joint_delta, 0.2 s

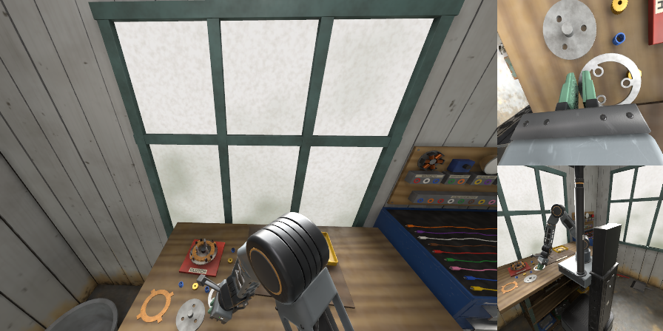R joints -40 29 134 104 21 35, 314 298 60, 5 50 -87, 99 -10 0, 11. Torso joints 574. Base. Camera 31 170 771, 89 3 -46, 4 -100 0

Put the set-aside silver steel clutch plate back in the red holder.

R511513397256501744489 B500500500
